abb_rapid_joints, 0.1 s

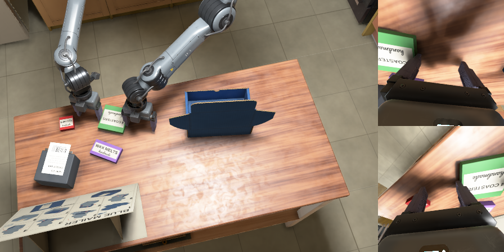R joints 11 16 -12 72 -40 -65 49, 496 -266 29, 17 -1 -99, 1 100 -1, 72. L joints 27 -12 -43 46 -7 -66 51, 497 -64 27, 17 0 -98, 1 100 0, 93. Torso joints 786. Base. Camera 999 264 1343, -37 -10 -92, -22 98 -2
T_ROB_R: MoveAbsJ [11.3,16.1,-11.5,72.0,-39.6,-65.0,49.1], vmax, fine, tool0;
T_ROB_R: g_MoveTo 71.6;
T_ROB_L: MoveAbsJ [26.7,-11.7,-43.1,46.1,-7.4,-66.0,50.5], vmax, fine, tool0;
T_ROB_L: g_MoveTo 93.3;
Set_torso [785.5];
Set_base [0.0,0.0,0.0];

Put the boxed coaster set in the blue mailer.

T_ROB_R: MoveAbsJ [10.1,13.3,-4.8,78.5,-47.2,-71.8,51.2], vmax, fine, tool0;
T_ROB_R: g_MoveTo 72.0;
T_ROB_L: MoveAbsJ [24.5,-9.8,-41.7,56.6,-8.7,-73.4,50.4], vmax, fine, tool0;
T_ROB_L: g_MoveTo 93.7;
